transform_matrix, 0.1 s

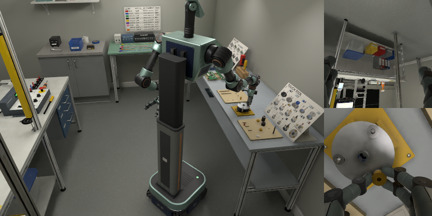R 584 -270 925, 0 0 -100, 97 26 0, 11, tips 0 -15 145, 12 14 146, -12 12 146. L -28 298 882, -76 10 -65, -14 -99 0, 126, tips 0 75 145, 12 -74 147, -12 -74 147. Base. Camera -1138 -912 1964, 60 59 -54, 69 -72 -1
right matrix: -0.256 0.967 0.000 0.584 0.967 0.256 -0.005 -0.270 -0.005 -0.002 -1.000 0.925; gripper: 0.011; thumb: 0.000 -0.015 0.145; index: 0.012 0.014 0.146; middle: -0.012 0.012 0.146
left matrix: 0.639 -0.139 -0.757 -0.028 -0.092 -0.990 0.104 0.298 -0.764 0.003 -0.645 0.882; gripper: 0.126; thumb: 0.000 0.075 0.145; index: 0.012 -0.074 0.147; middle: -0.012 -0.074 0.147
base: 0.000 0.000 0.000

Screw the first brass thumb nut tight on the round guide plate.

right matrix: 0.264 0.965 0.002 0.584 0.965 -0.264 -0.004 -0.268 -0.004 0.004 -1.000 0.925; gripper: 0.000; thumb: 0.000 0.000 0.138; index: 0.012 0.002 0.141; middle: -0.012 0.003 0.143
left matrix: 0.639 -0.139 -0.757 -0.028 -0.092 -0.990 0.104 0.299 -0.764 0.003 -0.645 0.882
